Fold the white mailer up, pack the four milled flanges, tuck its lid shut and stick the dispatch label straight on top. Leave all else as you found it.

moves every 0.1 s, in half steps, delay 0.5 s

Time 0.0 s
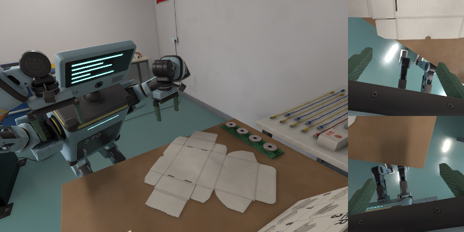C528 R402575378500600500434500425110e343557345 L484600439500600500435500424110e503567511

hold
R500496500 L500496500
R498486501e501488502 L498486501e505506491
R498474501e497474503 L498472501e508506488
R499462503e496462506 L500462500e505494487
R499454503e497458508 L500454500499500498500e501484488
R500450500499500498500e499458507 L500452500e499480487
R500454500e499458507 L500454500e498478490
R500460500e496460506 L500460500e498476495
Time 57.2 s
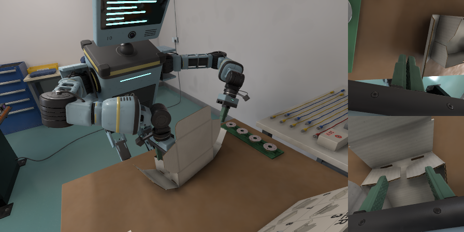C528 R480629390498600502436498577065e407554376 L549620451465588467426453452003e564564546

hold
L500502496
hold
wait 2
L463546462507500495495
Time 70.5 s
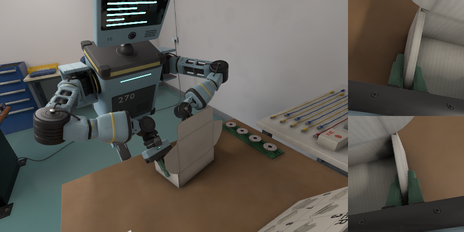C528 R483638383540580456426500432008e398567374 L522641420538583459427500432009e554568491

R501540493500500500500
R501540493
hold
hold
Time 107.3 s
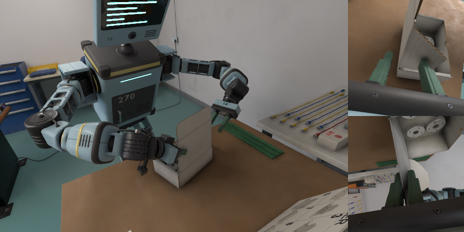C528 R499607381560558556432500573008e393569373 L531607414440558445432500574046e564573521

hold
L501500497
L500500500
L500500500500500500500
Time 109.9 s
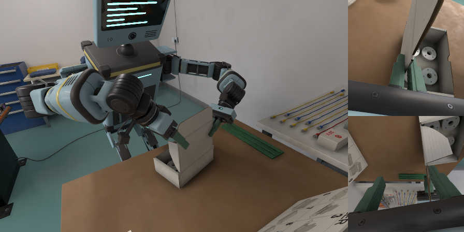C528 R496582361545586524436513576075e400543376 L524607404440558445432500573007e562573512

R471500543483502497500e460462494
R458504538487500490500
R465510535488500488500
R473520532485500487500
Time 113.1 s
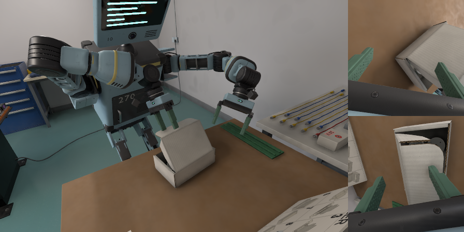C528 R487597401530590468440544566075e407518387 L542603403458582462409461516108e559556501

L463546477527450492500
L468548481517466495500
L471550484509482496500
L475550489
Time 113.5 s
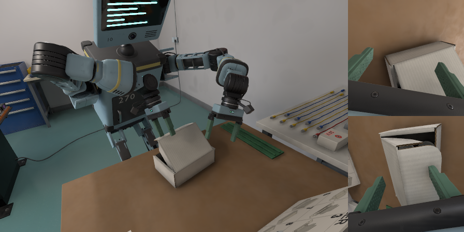C528 R484605405530590468439544566075e409522386 L533609395472592474411465470108e551550486

L478546494
L479544507e500512500
R501506497 L479536518e507502506
R503516497 L483522521
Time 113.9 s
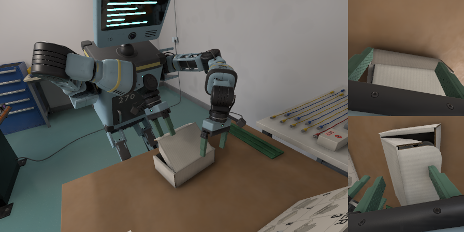C528 R484605405530590468439544566075e409522386 L526617390483597485425477438108e541550474

R505528496 L487510515
R508530492 L491504509
R510524489
R511518486
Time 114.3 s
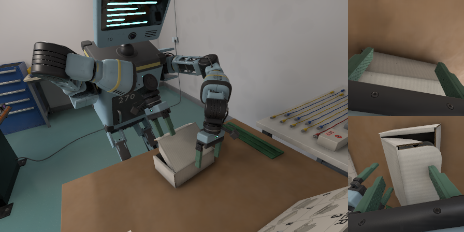C528 R484605405530590468439544566076e409522386 L520629389485598486428480433108e538555471

R510514489
R508508492
hold
hold
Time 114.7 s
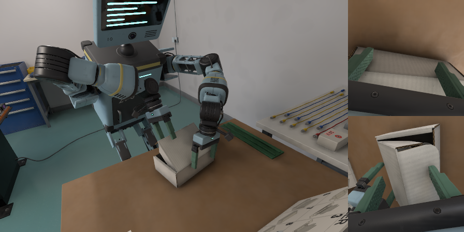C528 R484609404529590468439544566076e411524385 L517632392485598486428480434108e540555472

R508512492500500500500
R513524485503500503500e513512501 L500502500499500503500
R510536489508500508500 L499508498490500511500
R503540497514500511500 L497516497479500522496
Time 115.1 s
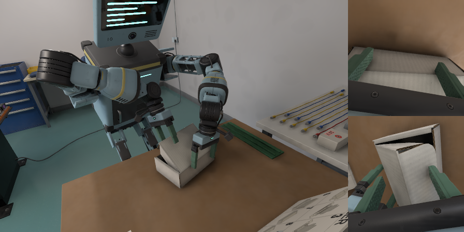C528 R486612402529590468439543566076e412527384 L517632392485598486428480434108e540555472

R500542500519500518500 L495518498475500528500
R499538503522500521500 L494514496475500528491
R494522507522500519500 L498510496479500522500
R491506509521500517500 L504506500482500519494
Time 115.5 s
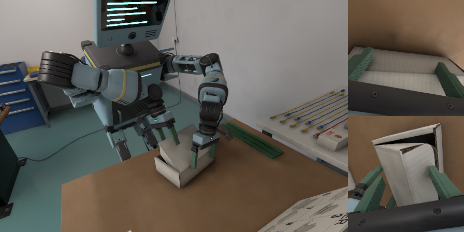C528 R487615401528591469438542567076e413528384 L517632392485598486428479434108e540555473

R489506509522500521500 L512504503485500515500
R491512510526500524500 L523502507490500511500
R493518510529500526500 L527500512494500507500e514508522
R496518506529500526500 L527500512
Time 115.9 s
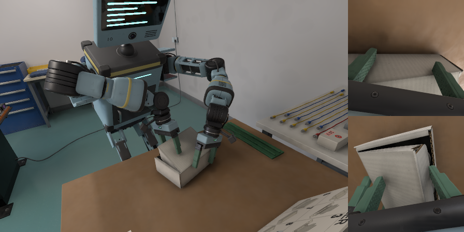C528 R487623401516597482434524571076e416534383 L517635391468590470434456439096e548563481

R497514503519500518500 L517500508
R499508503508500508500
hold
hold
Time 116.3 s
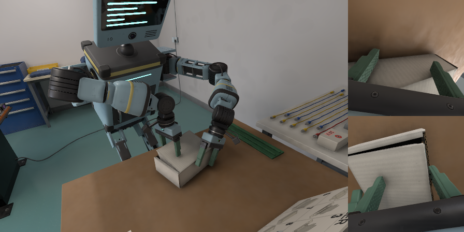C528 R486624402502600498432503574076e417539382 L519636392458582461440443444090e552569487

R496474500 L505494496500500500460
R490440493501500502460e480462500 L507484495500500500460
R477410473491504495460e457436497 L506472493500500500460
R461408452480506489462 L506466493500500500460
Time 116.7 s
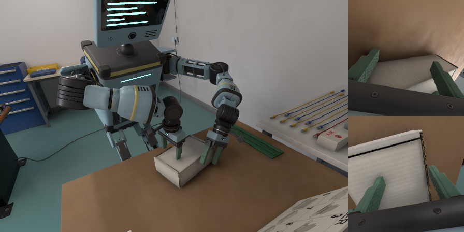C528 R485626403490599511433486573075e420545382 L523635394457581460441441445090e553569490

R446430423472508486500 L501464493500500500460
R437462401469510483500 L498466496499504498462
R437480388468510481500 L497466499491522489500
R442488384468510481500e408488490 L496464502482538479500
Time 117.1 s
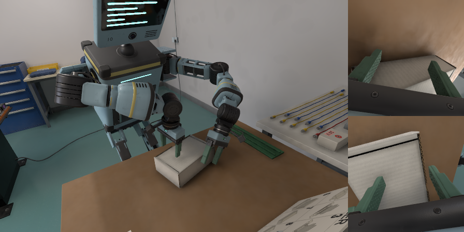C528 R485620402490599511433485573072e419541382 L523634393457581460441441445075e553569490

R450492382470510481500e415506490 L493466510478546475500
R454492381470510481500e416528487 L491468515476550476500
R452496377469510479500 L491474519476550476500
R454496381469510479500 L491478524478550475500e511486519
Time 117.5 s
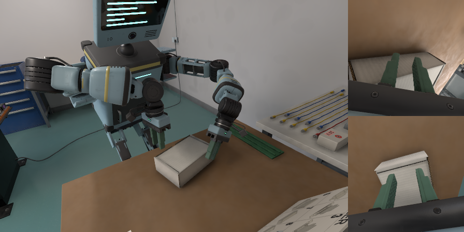C528 R474605386501600492437507578034e401529380 L524627392457581460440441446017e553565489

R460496400471508478500 L491482530479548477500e512486523
R470496422470508476500e440544498 L491490535479548477500e513492525
R479498442470508476500e451550498 L491494535479550477500
R486496458472508477500 L490496533479550477500
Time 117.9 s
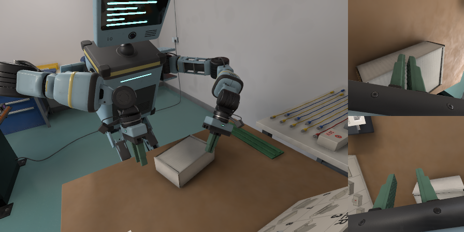C528 R463603361514594469446533577034e381531377 L522619394458582461418448478006e555562491

R493498479483504486500 L493500529479550477500
L495500524479550477500
L497498517479550477500
L499500512481546478500e503500507
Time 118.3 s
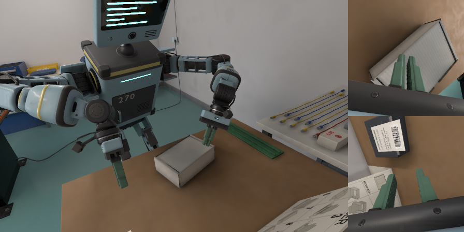C528 R455602341524584451457555572034e366538376 L521616399459583462409461513006e557560496

L499500507488530488500e502496504
L499500503
hold
hold
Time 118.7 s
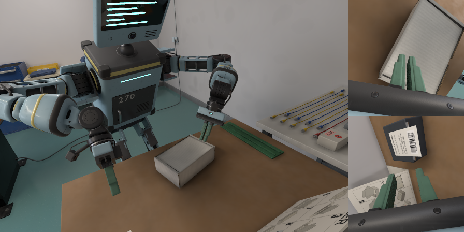C528 R452602333532571437468571563034e361543376 L519615406461584463418486556006e560561501

hold
hold
hold
L497500499
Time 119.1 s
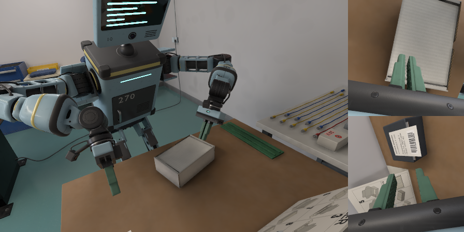C528 R452602333532571437468571563034e361543376 L519615408461585464432500574006e560560502

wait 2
L500500500499500498500
hold
R498512495
R495534485
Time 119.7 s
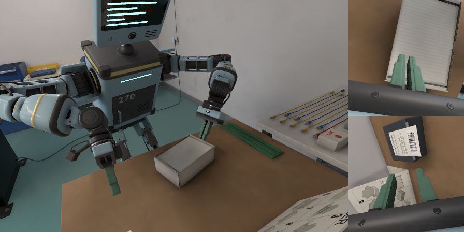C528 R452602333532571437468570563034e361543376 L518615408461585464432500573006e560560502

R491556475500498500500
R490574467
R490582458500498500500e510532493
R496580451e518530492
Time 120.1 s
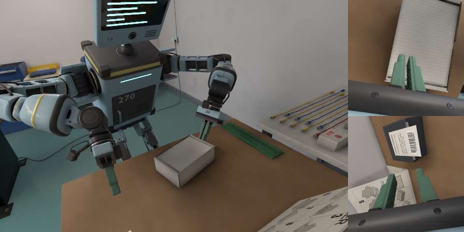C528 R452602333532571437468571563034e361543376 L518615408462585464432500573006e560560502

R505558452499498498500e529520492
R515532454e532510493
R517500464499500498488e526500495
R505492487e510498498
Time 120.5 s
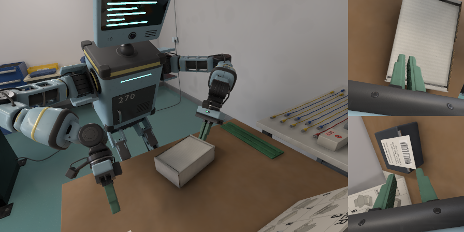C528 R451613328532571437467570563034e361548375 L518615408462585464432500573006e560560502

R502478499500500500479e498492501
R499482503
R501484497500500500490
R501490497
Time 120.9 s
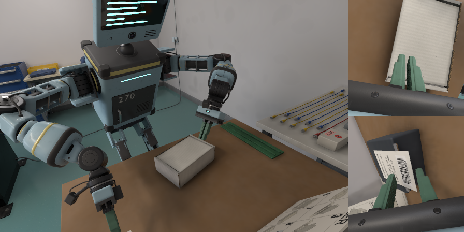C528 R452625318534571438467571562034e367553374 L518614408462585464432501573006e560560502

R501492497
hold
R501488497
R504466494
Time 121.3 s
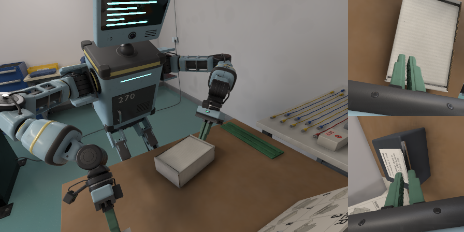C528 R452622316533571438467571563010e368552374 L518614408462585464432501573006e560560502

R503444492
R502430495
R506422519e489460509
R517420554500498500500
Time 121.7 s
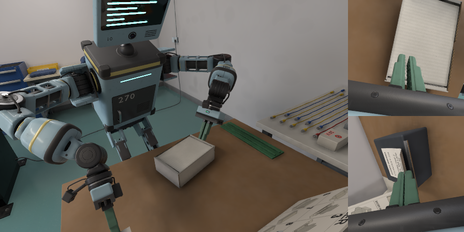C528 R452621316533571438467570563000e368551374 L518615408462585464432500573006e560560502

R533440588498496501500
R550474609500494500500
R561502617501492502500e542480497
R564510620501490502500
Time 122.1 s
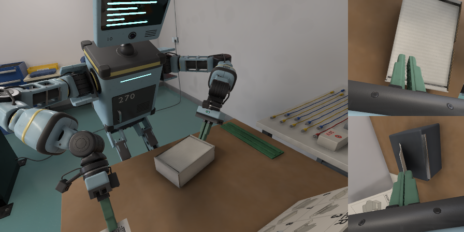C528 R453610315533571438467571563000e366547374 L518615408462585464432500573006e560560502

R564506620500490500500
R564508620500490500500e574486498
R564508620500490500500e584484502
R564506620500492500500e593486507
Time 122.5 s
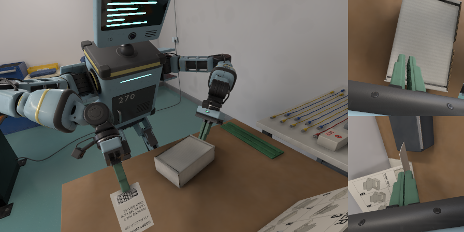C528 R461598335536571439465571561000e367540376 L518615408462585464432501573006e560560502

R562508621502492499500e601490515
R564506620502490499500
R558506610500490500500
R547504591500490500500
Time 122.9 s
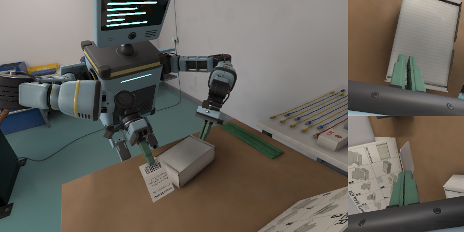C528 R473599358539571441461571559000e380537375 L518615408462585464432500573006e560560502

R535504570500490500500
R526502548500490500500
R517502529500492500500e523494512
R508502512
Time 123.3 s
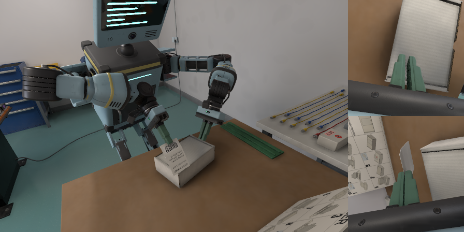C528 R487601384543571444457571556000e402535378 L518615408462585464432500573006e560560502

hold
hold
hold
hold
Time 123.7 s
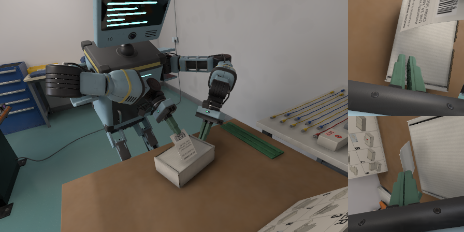C528 R496601401547571447453571552000e415535382 L518615408462585464432500573006e560560502

R500498500
hold
hold
hold
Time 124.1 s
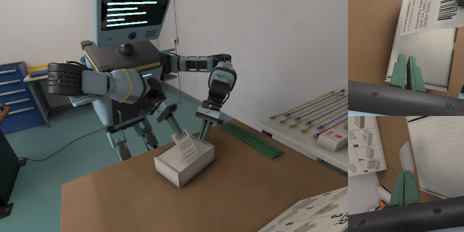C528 R496601402548571448452571552000e416534383 L518615408462585464432500573006e560560502

R496510506
R493522514
R489534520
R485540520
R481544522
R481546522
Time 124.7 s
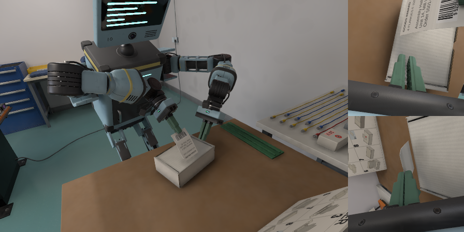C528 R496601402548571448452571552000e416534383 L518615408462585464432500573006e560560502

R484544518
R488544512 L497500499
R492536508 L482504488
R495526504e511512504 L468510477
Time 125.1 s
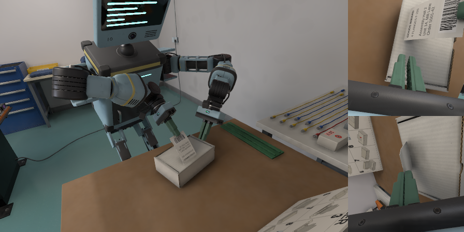C528 R494607405548571448452571552000e419538383 L518615408462585464432500573006e560560502

R497512503 L475508483
R498504501
hold
L500500500
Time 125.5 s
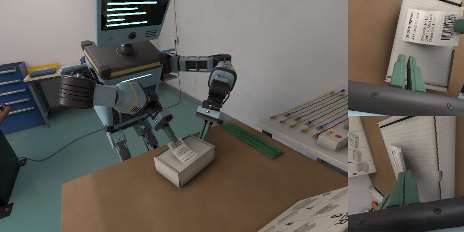C528 R490617409548571448452571552000e422545383 L518615408462585464432500573006e560560502

R500500500 L496502495
L474514476
L454528459
L453538462
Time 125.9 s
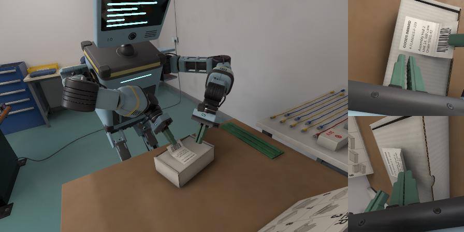C528 R490621410548571448452571552000e423547383 L514616405462585464432500573006e558561498

L468540473e478514466
L485538487
R500500500500500500516 L497532497
L501522502
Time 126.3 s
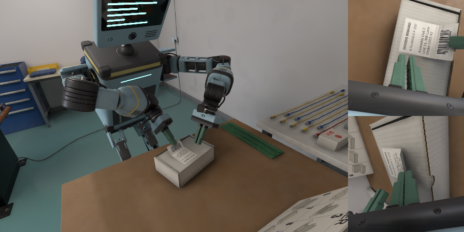C528 R490621410548571448452571552000e423547383 L513616404462585464432501573006e557562496

R500500500
hold
hold
hold
